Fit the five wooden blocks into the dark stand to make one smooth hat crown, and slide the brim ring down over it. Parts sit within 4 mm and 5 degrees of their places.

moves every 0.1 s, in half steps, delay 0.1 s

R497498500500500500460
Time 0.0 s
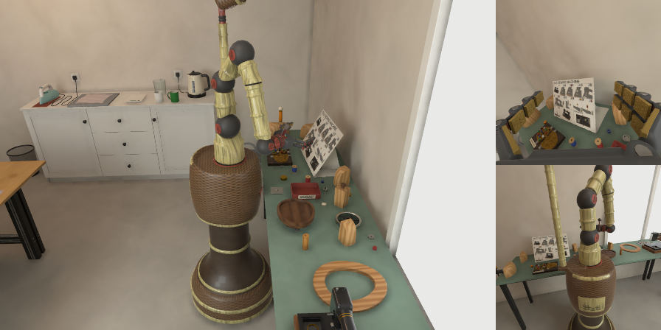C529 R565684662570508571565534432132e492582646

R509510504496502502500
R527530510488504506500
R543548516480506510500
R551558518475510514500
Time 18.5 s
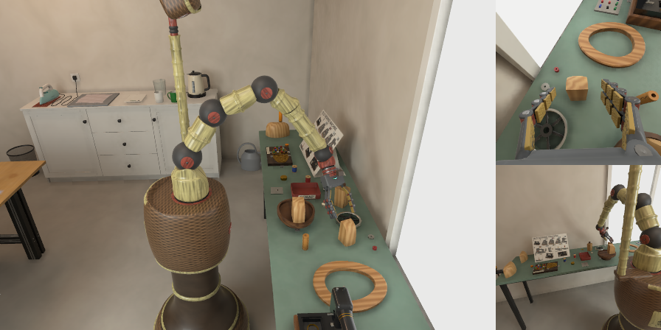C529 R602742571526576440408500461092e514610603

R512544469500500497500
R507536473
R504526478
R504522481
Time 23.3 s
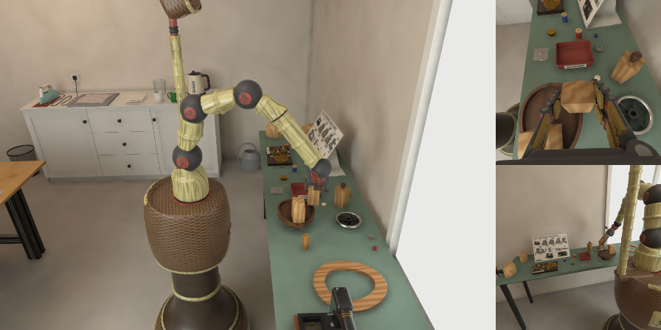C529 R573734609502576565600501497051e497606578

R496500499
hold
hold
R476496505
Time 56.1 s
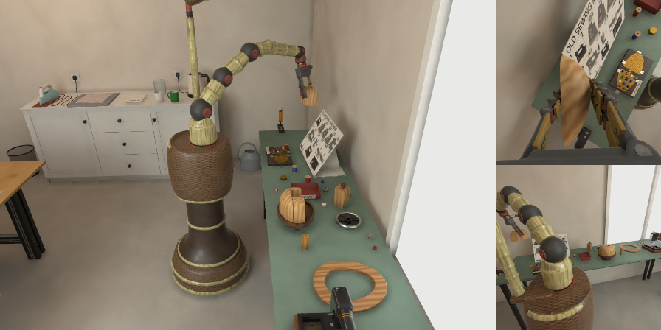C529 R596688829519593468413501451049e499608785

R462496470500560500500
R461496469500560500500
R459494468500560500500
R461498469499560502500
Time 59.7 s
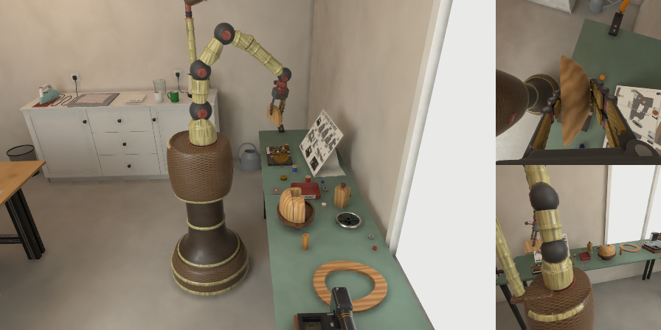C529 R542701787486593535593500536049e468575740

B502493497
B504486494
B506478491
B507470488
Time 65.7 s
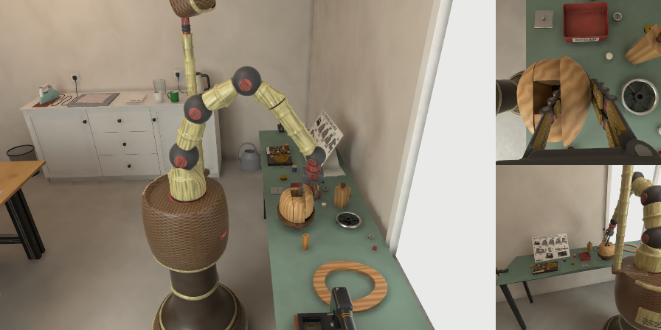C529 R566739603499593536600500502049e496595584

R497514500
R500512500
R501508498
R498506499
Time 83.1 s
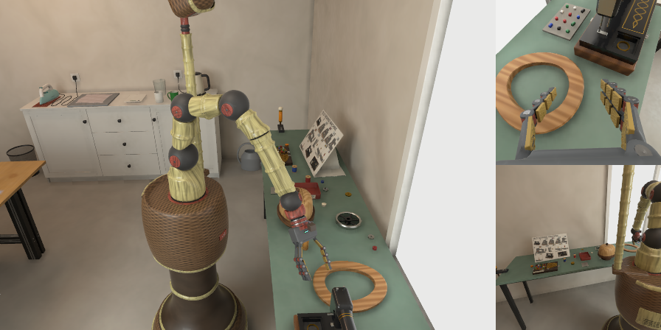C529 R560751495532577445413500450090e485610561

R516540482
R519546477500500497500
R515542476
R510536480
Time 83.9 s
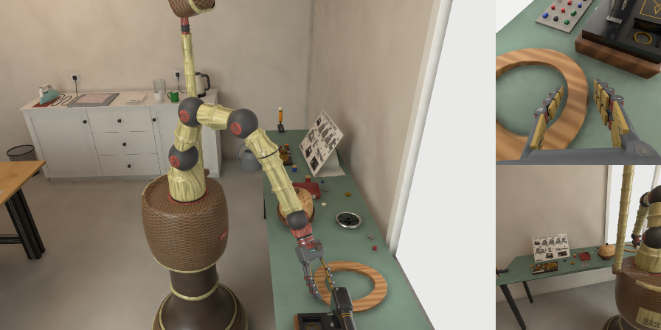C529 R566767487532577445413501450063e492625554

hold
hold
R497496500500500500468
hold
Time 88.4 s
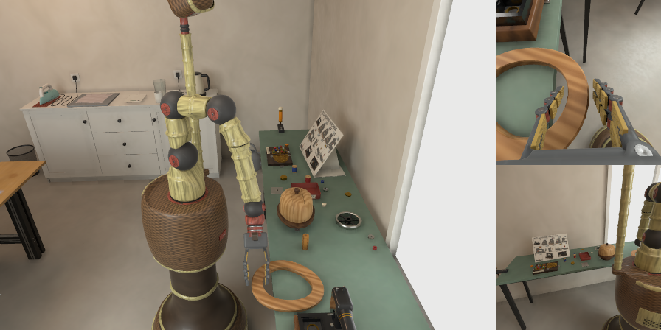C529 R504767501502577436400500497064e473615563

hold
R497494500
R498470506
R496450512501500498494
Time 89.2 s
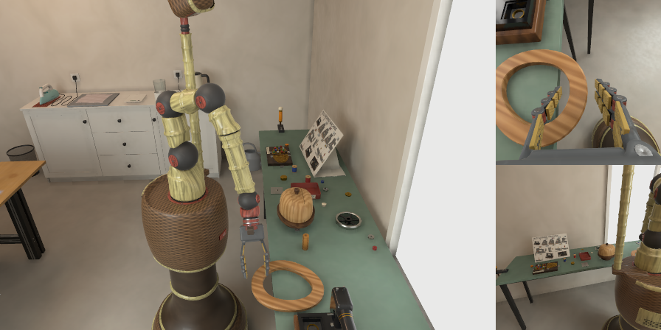C529 R503758503510585449401509495068e463605565

R484498498551482475500
R486500499549482474500
R483500500547480473500
R480502500544478470500
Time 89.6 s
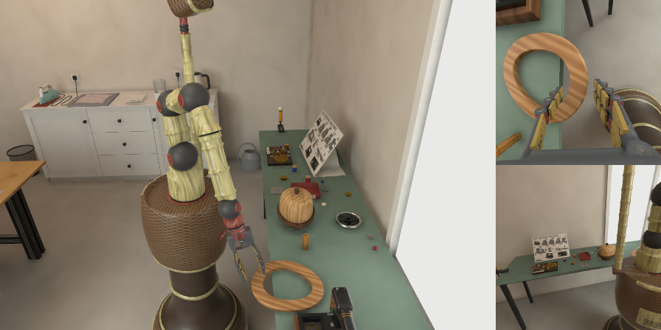C529 R500758503531594485405530489062e450601558

R477504498540476465500
R472504497535478459500
R469508495524488453500
R469510495513498448500
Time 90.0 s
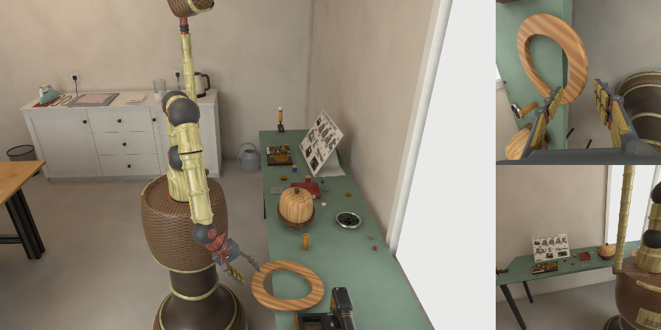C529 R494759502555581518419558487062e443610542

R471514496502510450500
R474516496496522458500
R478518496495526466500e459554475
R482518497496526475500e467546471
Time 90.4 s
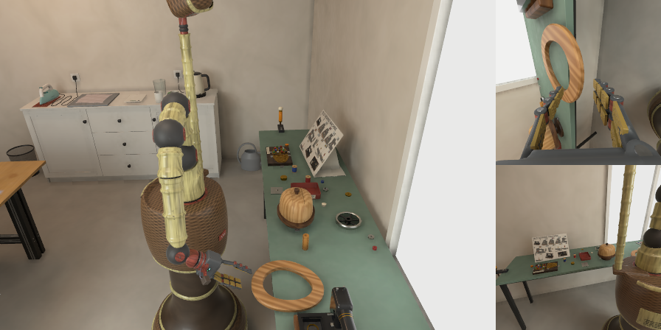C529 R488763501581557513443582495062e431625532

R488524499497520483500e477542471
R493526500498514489500e486538472
R494516501499508494500
hold
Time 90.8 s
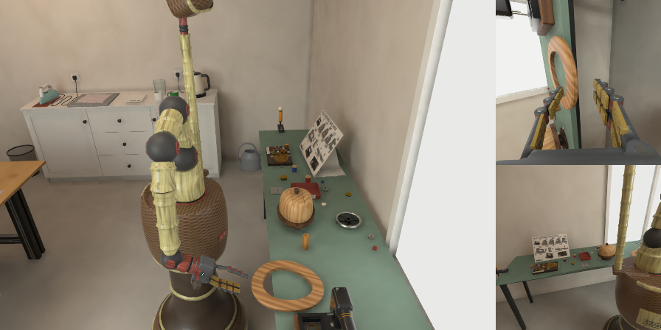C529 R486768500589546501454589501062e425634526

hold
hold
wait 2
R500498503
hold
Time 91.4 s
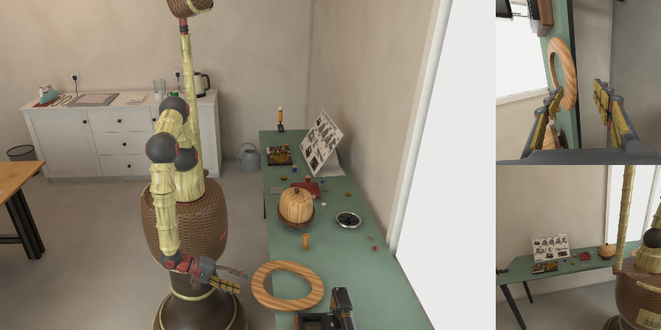C529 R486769500589546500454589501062e425635526

hold
hold
R504500501499500487500
R509504501500502473500
R512508504499502464500
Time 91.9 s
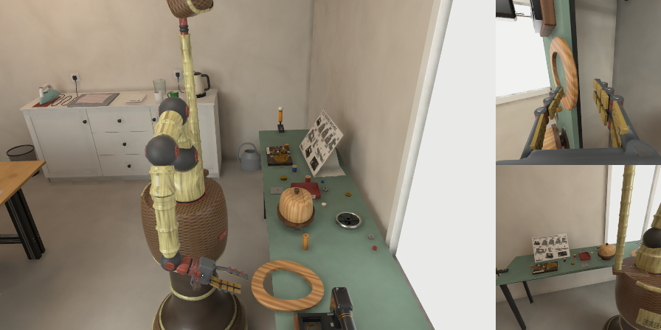C529 R486769500591541500459591501062e424637525

R513508502498500459500
R520508503499500454500
R525510503499502454478
R531506505499502467500
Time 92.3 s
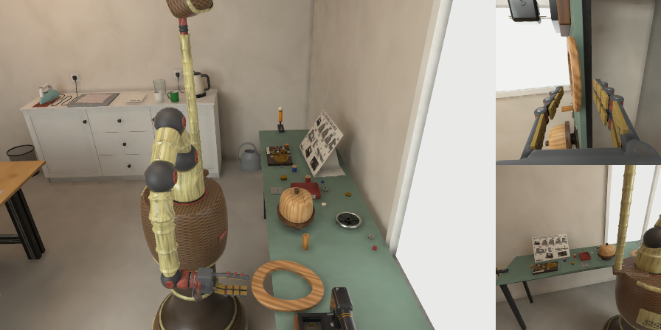C529 R490772500599510500490599501062e422658518

R536500504499502484500
R538496503
R532496504
R516498502500500500460
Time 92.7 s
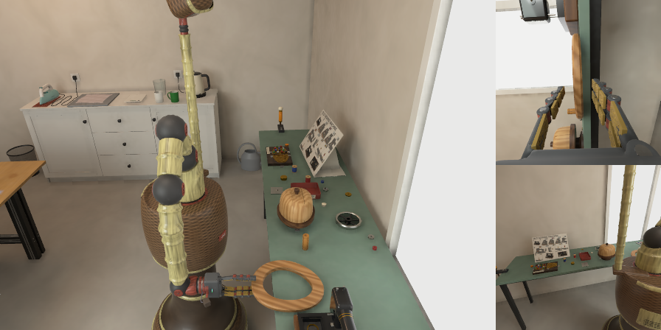C529 R498772500600499499501600500053e427669515

R504498501500500500460
R499496502500500500467
hold
hold
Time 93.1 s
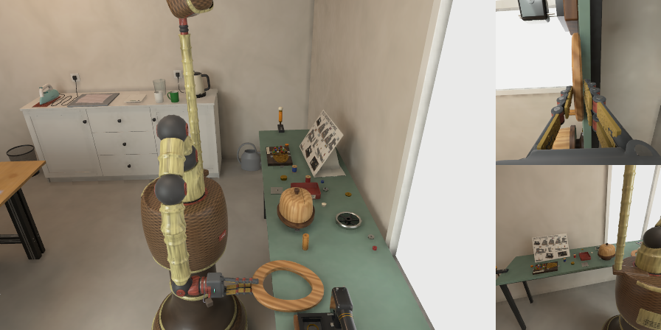C529 R499772500600499499501600500018e429669515

hold
hold
hold
hold
R499472502
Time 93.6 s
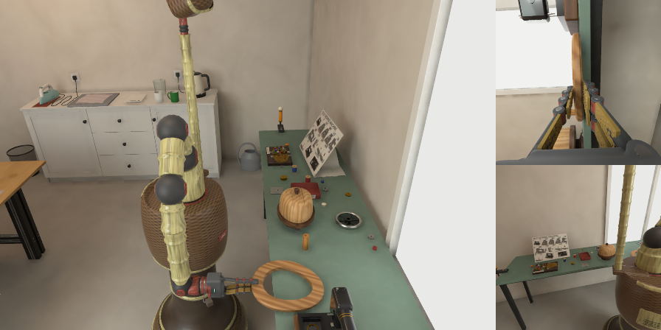C529 R500772500600499499501600500018e429669515

R502446504
R520426507498506499500
R539418511498514496500
R557420517499520494500
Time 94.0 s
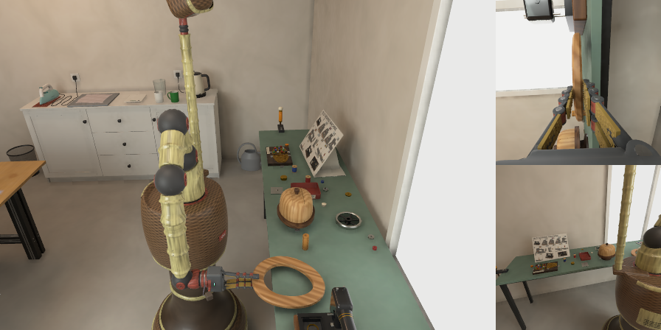C529 R501763500600501496499600500018e431658518

R569424518499522494500
R573428519501522496500
R574428517498522496500
R576430518498524496500
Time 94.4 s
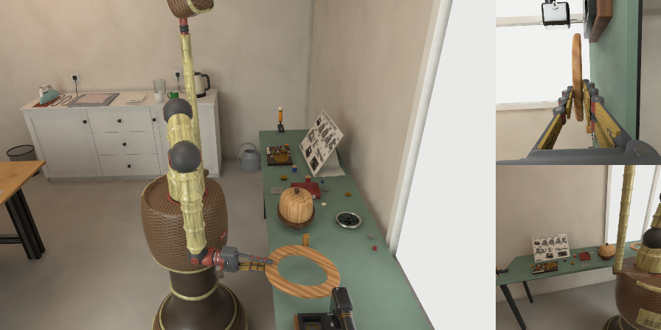C529 R516748504598502478499600501018e445642529

R576432518499526494500
R577432519498524496500
R580432519498524496500
R581432517498526496500
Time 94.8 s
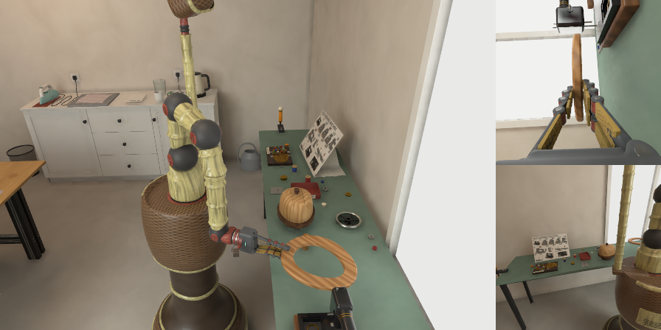C529 R532734507591502458498600501018e462629545

R581432517496526495500
R583432519498526496500
R580436519498526496500
R576438518498524496500
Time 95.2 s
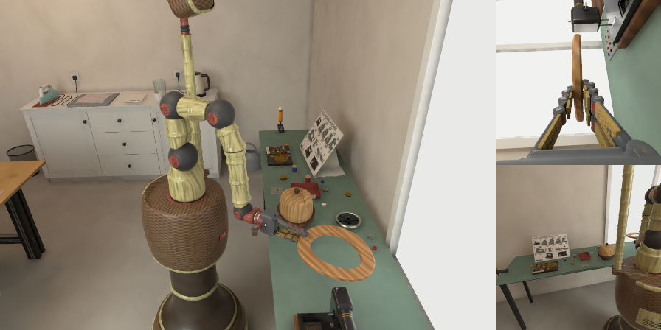C529 R550721511580502439499600501018e473618565

R570446516498520496500
R561452512497518498500
R550460509497514498500
R539466508498512496500
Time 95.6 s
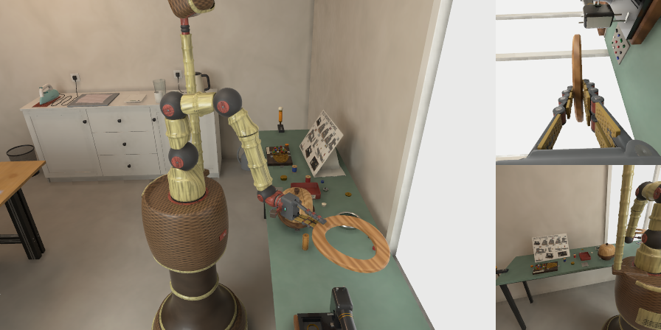C529 R565710515567501426499600501018e479612577

R528472506498508496500
R515482503
hold
R496496499497500498500
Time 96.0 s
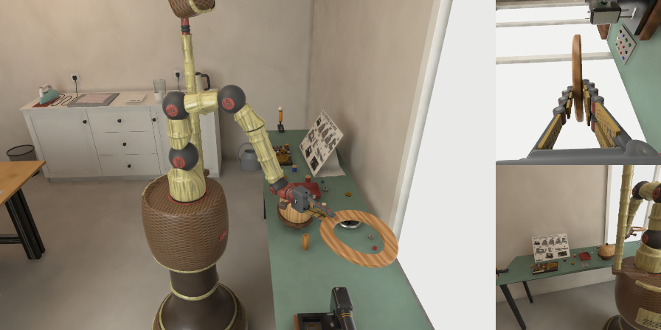C529 R572705517562501421499600501018e481611581

Re525498496
Re522496497
R498496499497500498500
R497494498
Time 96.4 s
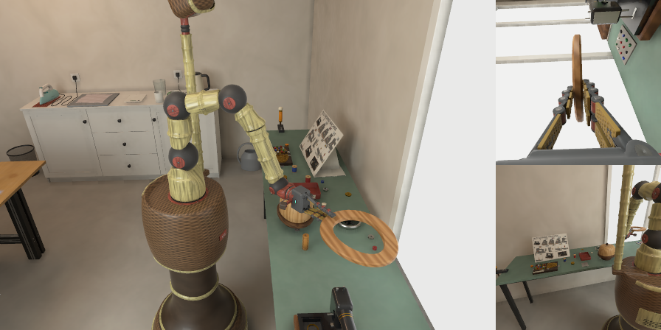C529 R572705517562501421499600500018e483610580

hold
hold
hold
R497494498
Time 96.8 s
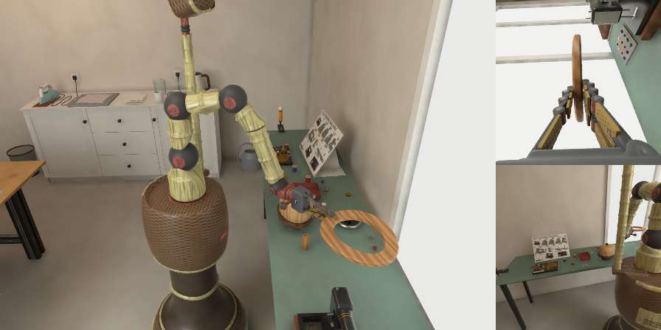C529 R572705517562500421500600500018e483611580

R495494496
hold
hold
hold
hold
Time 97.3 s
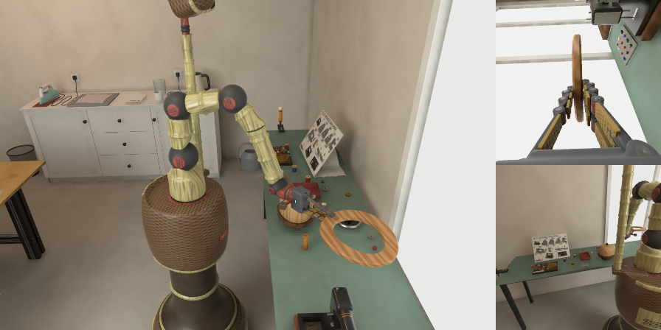C529 R572705516562500421500600500018e482610580

B499502499
B496505498
B494509497
B491513496
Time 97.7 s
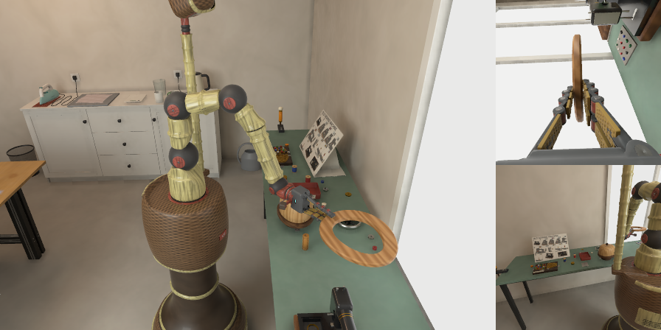C529 R571705518561500421500600500018e482610582

B489517495
B487520493
B484523492
B482526491
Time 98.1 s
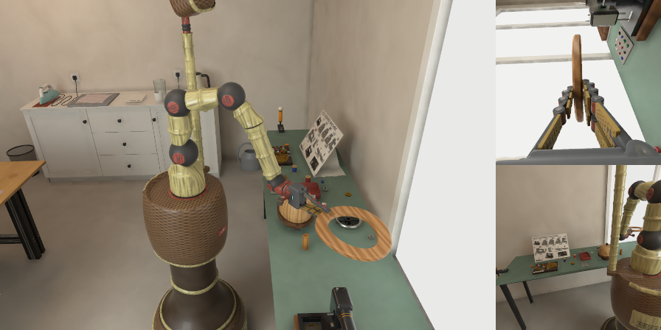C529 R569705524560500420500600500018e481610588

B480530490
B478533489
B476536488
B475538487
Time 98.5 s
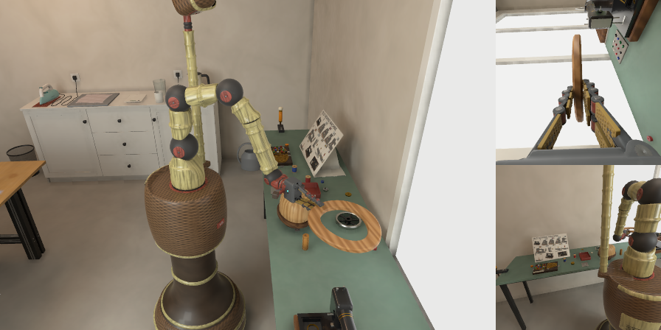C529 R564705535558500418500600500018e479610602

B473540486
B472542486
B471544485
B470546485
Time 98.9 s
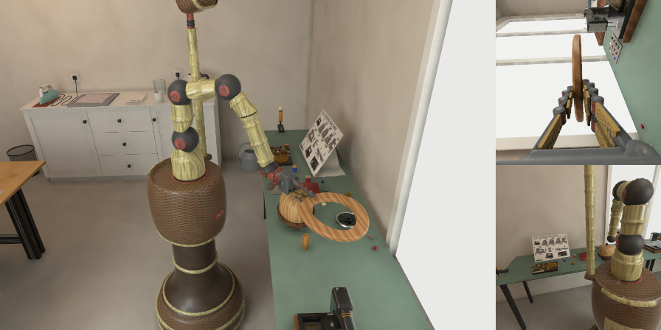C529 R559705551554500416500600500018e476610620

B469547484
B468547484
B468548484
B468549484
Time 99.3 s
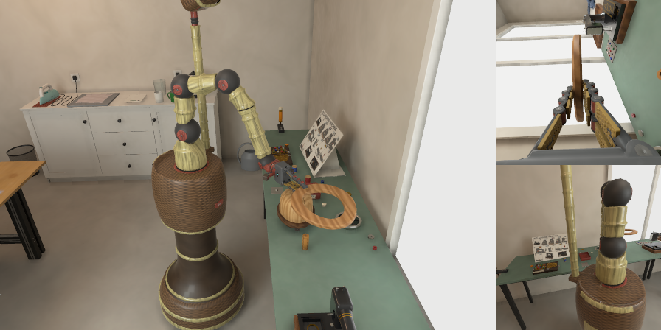C529 R553705571549500413500600500018e474610647

B468549484
B468548484
B468547484
B469546484
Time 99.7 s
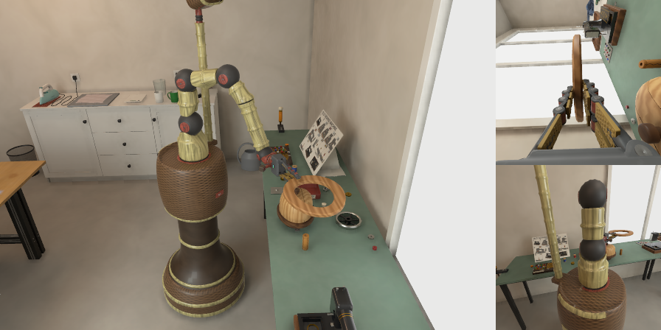C529 R549705587546500411500600500018e474611664

B470545484
B471544485
B472542486
B473540487
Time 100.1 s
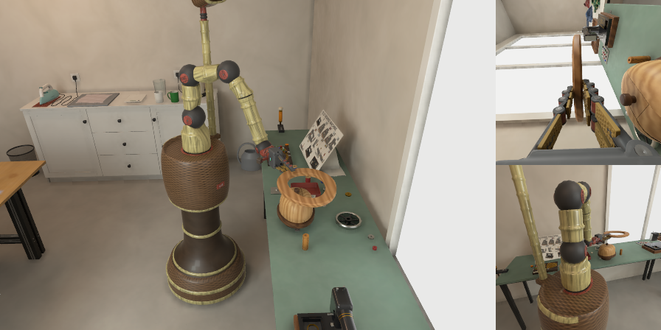C529 R546705604541500409500600500018e474611685

B475538487
B477536488
B478533489
B480529490
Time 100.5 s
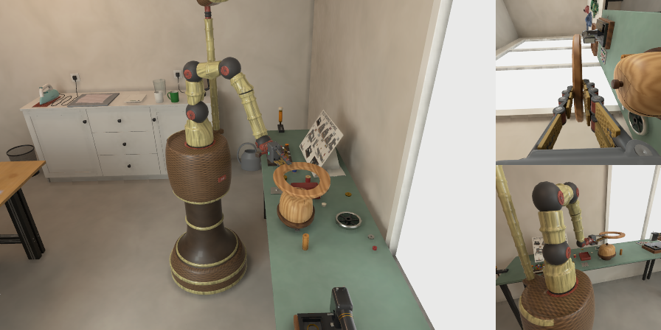C529 R544705619538500407500600500018e475611702

B482526491
B485523492
B487520493
B489516494
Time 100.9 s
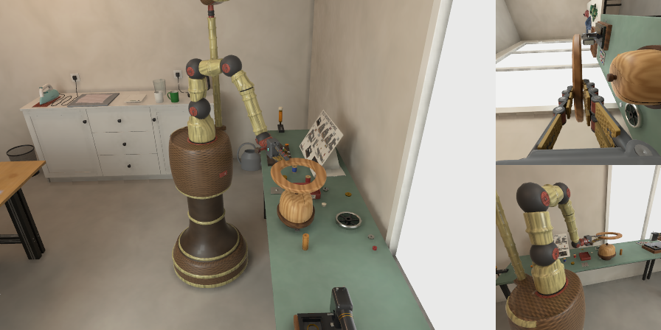C529 R542705629535500406500600500018e476611715

B491512496
B494509497
B497505498
hold
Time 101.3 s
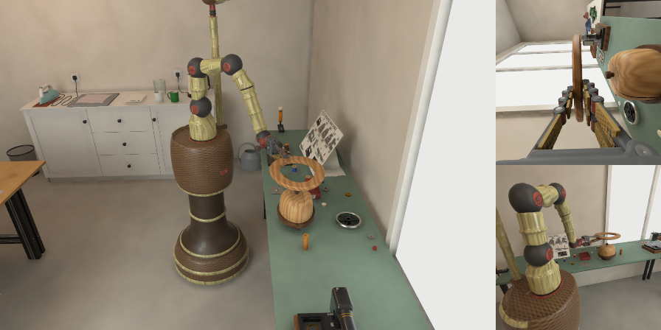C529 R542705633534500406500600500018e477611721

hold
hold
hold
hold
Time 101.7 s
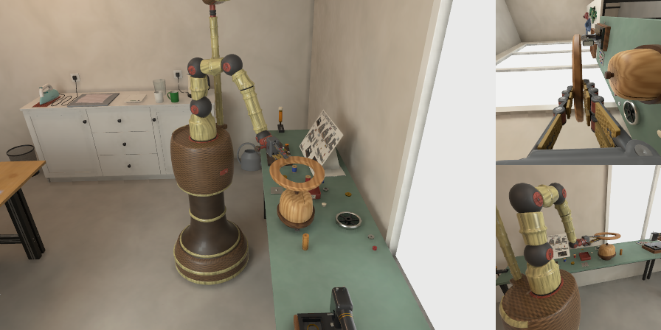C529 R542705633534500406500600500018e477611721

hold
hold
hold
R497518498
R497540498497500498500
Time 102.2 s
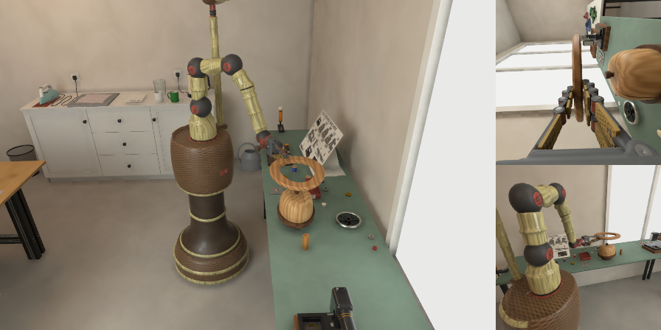C529 R542705633534500406500600500018e478612721

R498558496494500498500
R500562493
R499566494497500498500
R498564496497500498500
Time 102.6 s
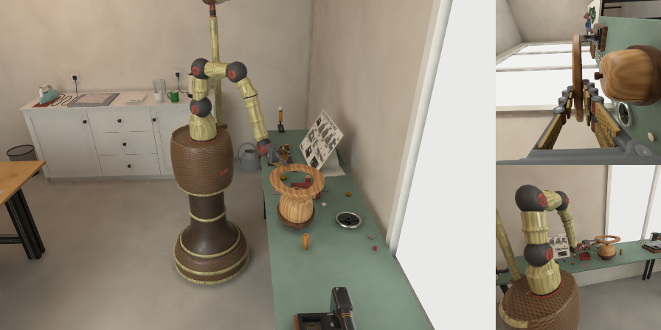C529 R542719632534498406501600498018e485624716

R497566498497500498500
R496564499
R497560498
R497552498498500499500
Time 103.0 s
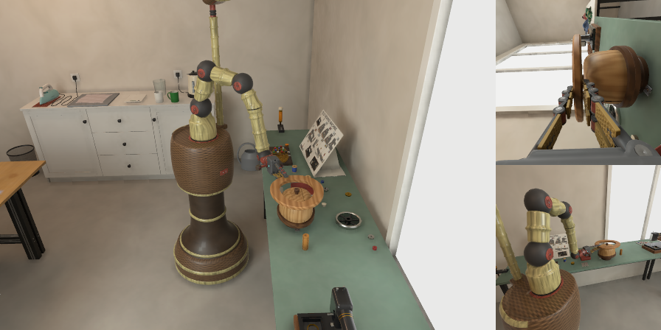C529 R542732631534496406502600497018e490635713

R497546500
R496540502
R497536500
R497532500
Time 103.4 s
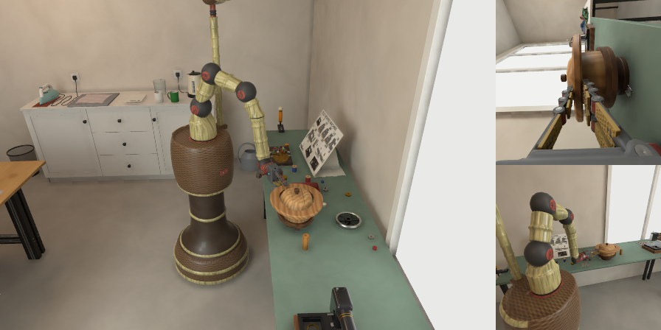C529 R542745631534497406502600497018e495647710

R497528500
R497522500
R497518500
R497516500
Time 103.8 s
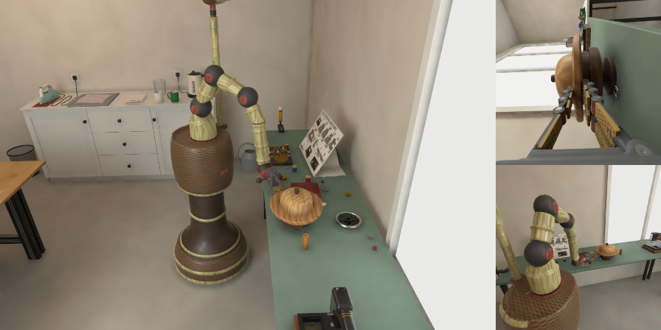C529 R542751631534497406502600497018e496651709

R497514500
R497512500
hold
hold
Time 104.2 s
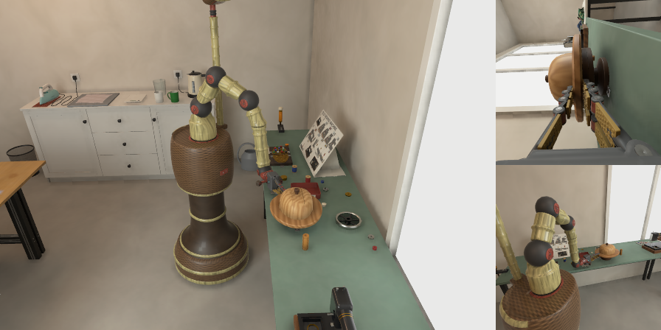C529 R542755631534497406502600497018e497655708

R497496500
hold
hold
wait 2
R499496502
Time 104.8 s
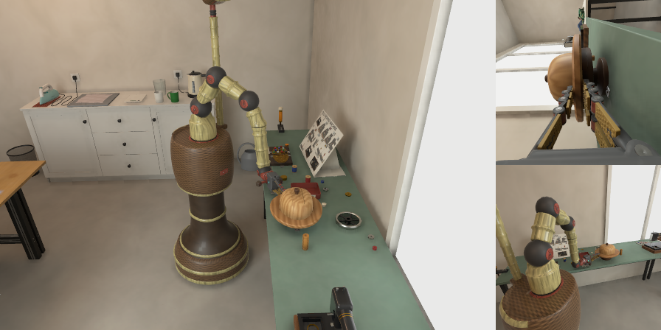C529 R542755631534496406501600497018e497655708

hold
hold
hold
R497498500500500500528
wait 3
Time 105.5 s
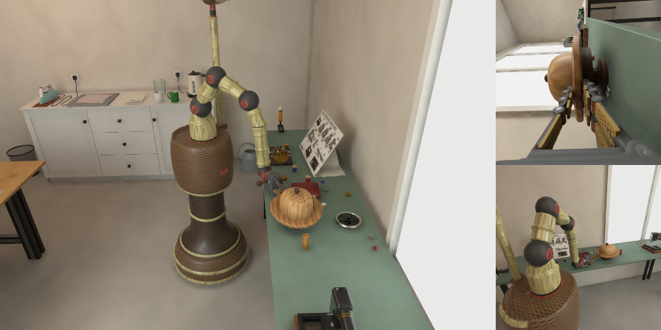C529 R542755631534497406501600497018e497655709

hold
hold
hold
hold
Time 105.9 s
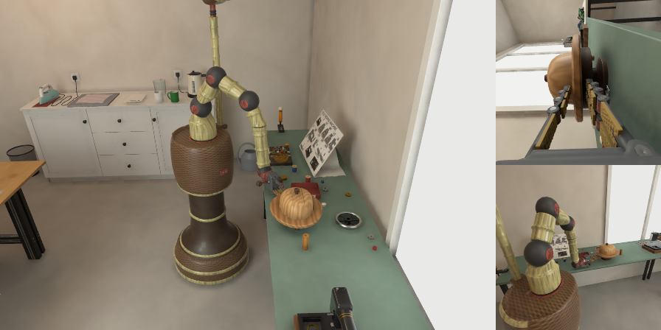C529 R542756631534497406501600497036e497656709

hold
hold
R493496512
R484494535
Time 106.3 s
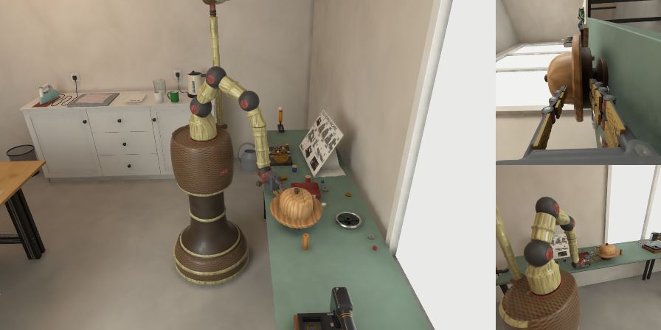C529 R542756632534497406501600497046e497655709

R477486555503500500500
R474474563509500501500
R479456556518500506500
R483440544527502510500
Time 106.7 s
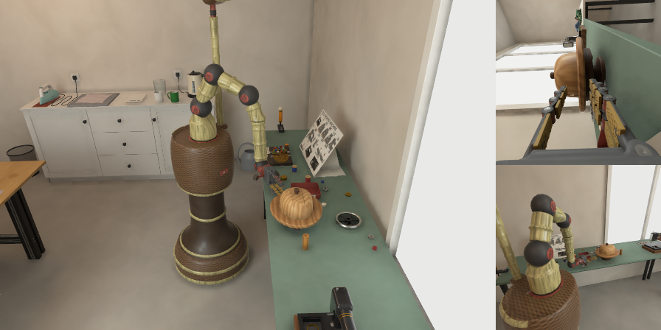C529 R538752643534502406500600502046e497650715

R484428535533502512539
R484426535536502512500
R485430534535500510500
R488436531532500511500
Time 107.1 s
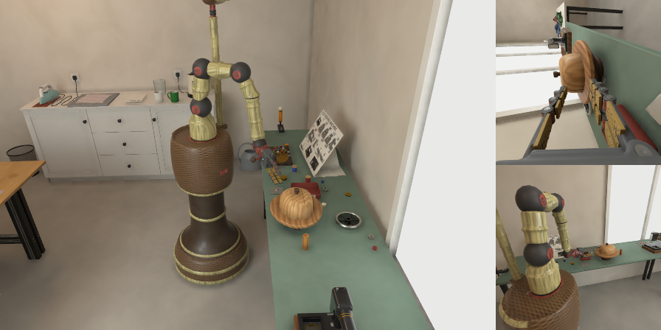C529 R535736652532530410490595529052e483615726

R488446526526500509500
R492454521522500507500
R494468515516502505500
hold
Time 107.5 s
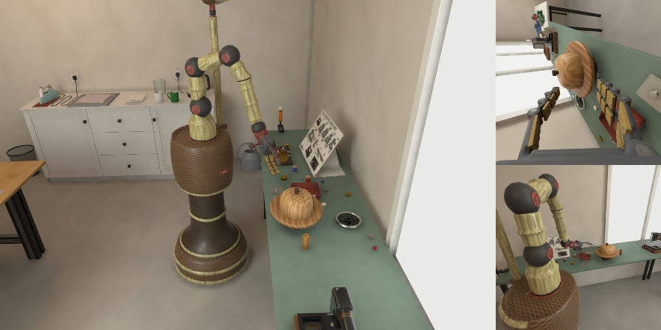C529 R533727657530545416485589543081e474601730

R497494500
hold
hold
hold
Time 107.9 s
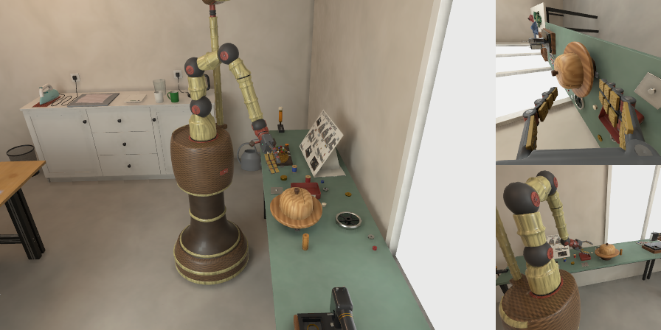C529 R533727657529547417485588545085e472598731

hold
R497496498
hold
hold
hold
